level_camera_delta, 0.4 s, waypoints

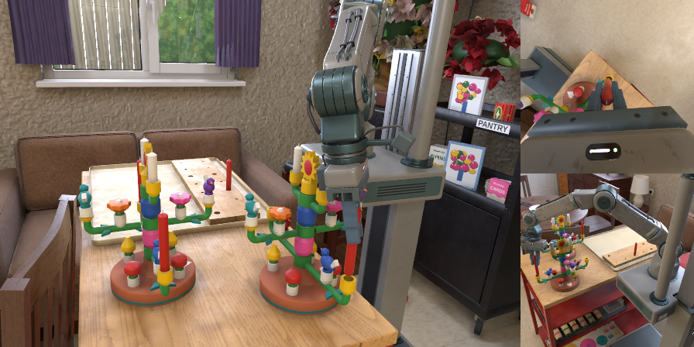R 163 291 585, 20 98 -8, -37 0 -93, 15. Base. Camera 493, 1 32 95, 100 -4 0

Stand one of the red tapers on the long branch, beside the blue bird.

R500509497500500500485 B500500500
